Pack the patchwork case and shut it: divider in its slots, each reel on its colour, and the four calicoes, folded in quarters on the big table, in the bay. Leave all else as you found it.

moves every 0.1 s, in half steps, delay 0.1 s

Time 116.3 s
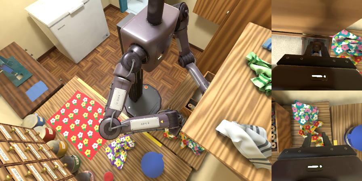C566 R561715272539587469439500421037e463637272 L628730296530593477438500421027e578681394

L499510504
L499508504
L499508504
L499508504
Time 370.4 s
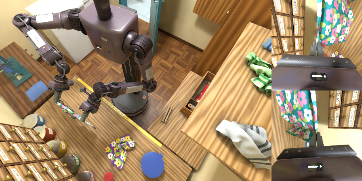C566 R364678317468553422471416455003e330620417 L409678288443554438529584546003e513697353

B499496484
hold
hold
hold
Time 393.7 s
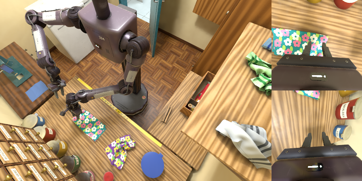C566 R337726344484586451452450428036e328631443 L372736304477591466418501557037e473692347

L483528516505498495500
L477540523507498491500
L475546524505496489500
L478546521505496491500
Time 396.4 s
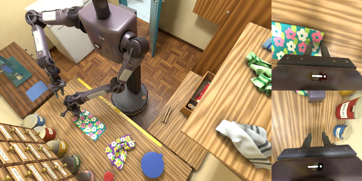C566 R337726345484586451452450428036e328631443 L365755310487595471416505554029e459687348

L514506496500500500493
L514506496501500498495
L514506496
L512508495
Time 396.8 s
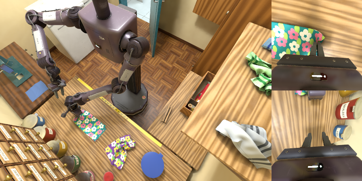C566 R337726344484586451452450428036e328631443 L367755309487595471416505554003e461687347

hold
hold
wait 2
L507494498500500500500
L512488495
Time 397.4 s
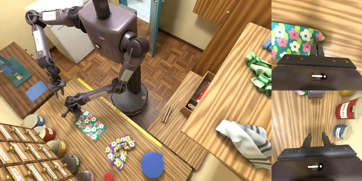C566 R337726345484586451452450428036e328631443 L367755309487595471416505554003e461688347

L512476495499500502500
L512464495499500504500
L514458494500502506500
L520456489500502506500
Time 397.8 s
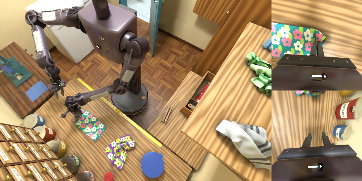C566 R337726344484586451452450428036e328631443 L369750307486595471416504554003e465689347

L525454484502502509500
L528454481503504511500
L530458482505506512500
L533464480505506512500
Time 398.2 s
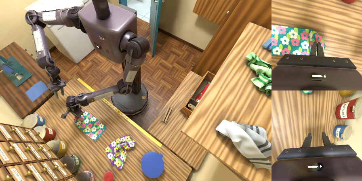C566 R337726344484586451452450428036e328631443 L374740304479594473417497556003e472693348

L533470478505504512500
L536476477505504512500
L539482474505504512500
L539488472505504512500
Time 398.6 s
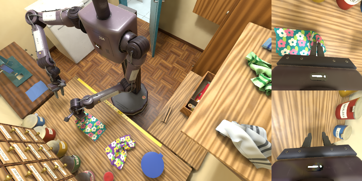C566 R337726344484586451452450428036e328631443 L380734300470593477420489559003e476696354

L536490477505506512500
L533492480506504510500
L525496486504502507500
L515496490
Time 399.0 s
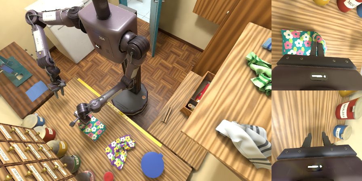C566 R337726344484586451452450428036e328631443 L388731294461590483424478561003e476697362

hold
L504498499
hold
hold
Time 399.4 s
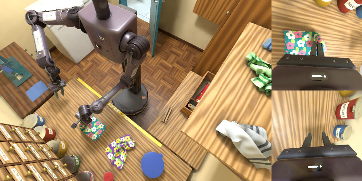C566 R337726344484586451452450428036e328631443 L390731292459590484424477561003e475697364

hold
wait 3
Le499498489
L502498501e501498482
Le502498478
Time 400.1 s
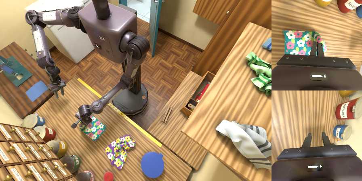C566 R337726344484586451452450428036e328631443 L390731292459590484424477561003e475697363

Le505496476
L504498499501502502500e503496474
L509498496e501496482
L517502490503502503500e498498493
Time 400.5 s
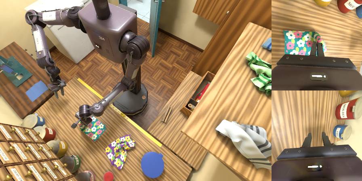C566 R337726344484586451452450428036e328631443 L390731292459590484425476562003e477697359

L525502484505502505500
L533504478504504507500
L541508472506506510500
L546512469506506510500e483494493
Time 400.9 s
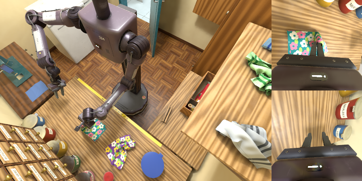C566 R337726344484586451452450428036e328631443 L395732289455588487427472562003e475697360

L544516471506504510500e496496476
L541522474506504508500e502496471
L535524479506504508500
L528522483504504507500
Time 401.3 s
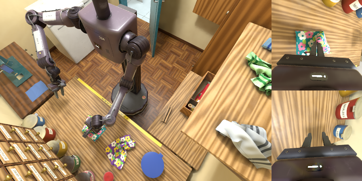C566 R337726344484586451452450428036e328631443 L403735283449586492431465563003e473696357

L522518488503502505500
L515510492503500503500
L507504496501500502500
L504500499
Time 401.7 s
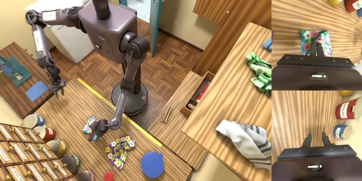C566 R337726344484586451452450428036e328631444 L408740279445583497435459564003e474695354

hold
hold
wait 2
L504504499502502501500
L509512496501502502500
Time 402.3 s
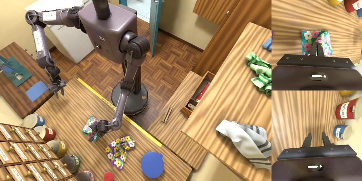C566 R337726344484586451452450428036e328631443 L409740279444583496435459564003e474695354

L512520493503502505500
L517526492505502505500
L517528492504502507500
L515530492504504509500
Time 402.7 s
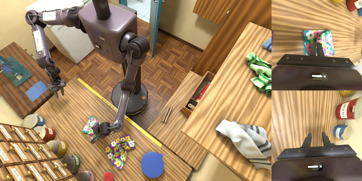C566 R337726344484586451452450428036e328631443 L411745277442582500437456564003e476695351

L512526493504504507500
L507518496505504505500
L506512500505502505500
L506508500
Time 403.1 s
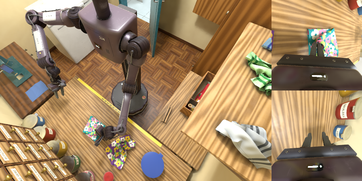C566 R337726344484586451452450428036e328631443 L413751276438578504441450564003e478694347

hold
L502498501499502502500
hold
hold
